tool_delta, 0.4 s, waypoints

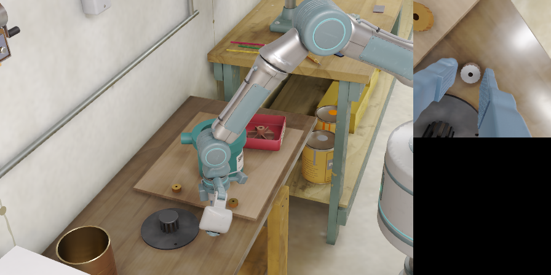R -29 988 1071, 1 100 0, 12 0 -99, 34. Base. Camera 1017, -4 55 83, 100 6 0

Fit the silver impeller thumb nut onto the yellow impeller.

R498498516500500500466 B500500500
